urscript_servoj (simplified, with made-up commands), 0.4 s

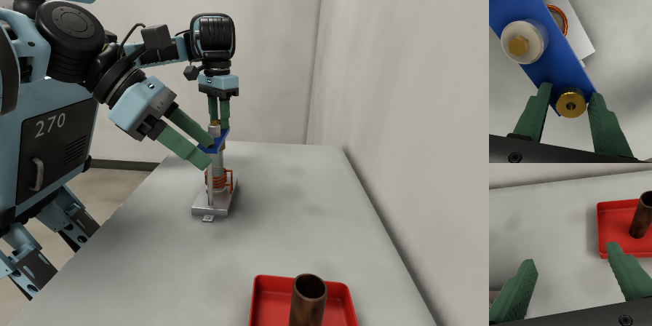R joints 136 66 -101 128 -117 63 61, 532 -257 1099, 73 14 -67, 18 -98 -1, 70. L joints 122 22 -87 95 -82 96 -60, 489 66 1043, 1 1 -100, -72 69 0, 38. Torso joints 432. Base. Camera 636 -626 1251, -11 90 -42, 99 12 1
right: servoj([2.3742, 1.1483, -1.7640, 2.2374, -2.0443, 1.1034, 1.0591])
right: rq_move(92)
left: servoj([2.1364, 0.3791, -1.5121, 1.6539, -1.4370, 1.6827, -1.0521])
left: rq_move(168)
set_torso([0.432])
set_base([0.000, 0.000, 0.0000])

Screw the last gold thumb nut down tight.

right: servoj([2.3707, 1.1473, -1.7665, 2.2369, -2.0477, 1.1014, 1.0610])
left: servoj([2.1643, 0.3803, -1.5553, 1.6516, -1.4105, 1.6505, -0.1663])
set_torso([0.433])
set_base([0.000, 0.000, -0.0003])
